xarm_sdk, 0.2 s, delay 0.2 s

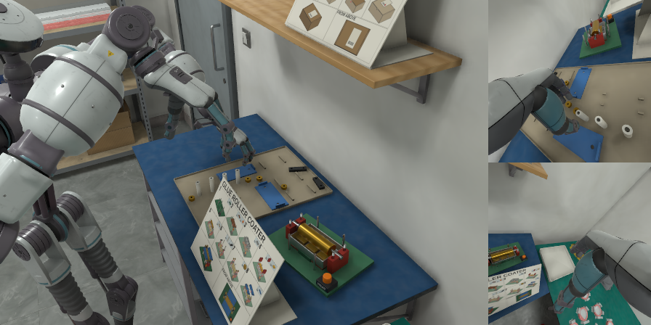R 637 -106 645, 0 0 -100, 100 0 0, 119, tips 21 -14 152, 30 130 154, 6 130 155. L 405 557 121, 1 0 -100, -100 1 -1, 54, tips 21 -20 154, 30 -95 155, 6 -95 154. Base. Camera 1058 -808 1118, -34 76 -56, 92 38 -6
right.set_servo_cartesian([637.0, -105.6, 645.3, -179.8, -0.3, 90.0])
right.set_gripper_position(850)
right.move_thumb(21.3, -13.6, 151.9)
right.move_index(30.0, 129.6, 153.6)
right.move_middle(5.7, 130.3, 154.5)
left.set_servo_cartesian([404.5, 556.5, 121.0, -179.7, -0.2, -90.6])
left.set_gripper_position(389)
left.move_thumb(21.2, -20.4, 153.6)
left.move_index(29.9, -95.2, 154.6)
left.move_middle(5.9, -95.3, 154.2)
base.move(0.0, 0.0, 0.0)

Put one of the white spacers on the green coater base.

right.set_servo_cartesian([636.8, -105.8, 645.5, -179.8, -0.3, 90.0])
left.set_servo_cartesian([404.1, 555.1, 118.4, -179.7, -0.1, -90.6])
left.set_gripper_position(330)
left.move_thumb(21.2, -25.9, 153.6)
left.move_index(29.9, -90.2, 154.6)
left.move_middle(5.9, -90.8, 154.2)
base.move(0.1, 0.0, 0.0)
